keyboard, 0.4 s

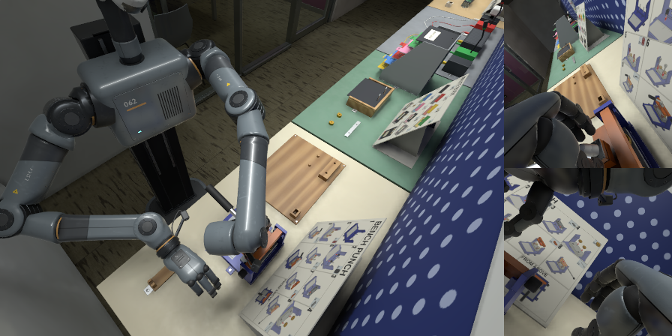R -90 742 154, 38 87 -33, 65 -50 -57, 34, tips 17 21 124, 26 72 125, 6 72 124, -13 40 67. L 43 730 284, 5 100 2, -60 5 -80, 32, tips 17 -23 123, 26 -71 125, 6 -73 124, -13 -40 64. Base. Camera 874, 3 80 59, 100 -4 0

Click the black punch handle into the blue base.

R> x1 L> r17 x1 ring 0 0 1
